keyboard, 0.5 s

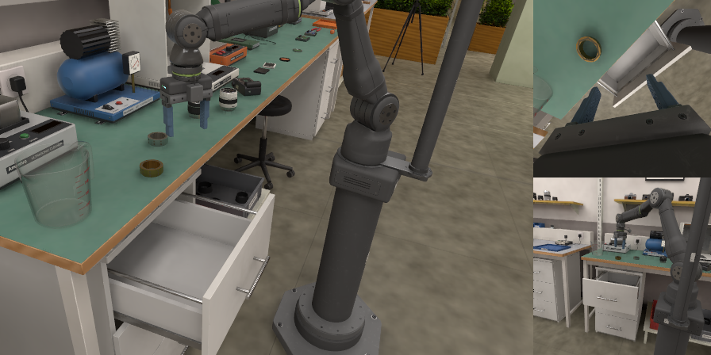R -156 390 893, 0 100 0, 75 0 66, 83. Camera 1424, 5 50 87, 100 -9 0

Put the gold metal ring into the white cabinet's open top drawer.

> a81 f57 e8
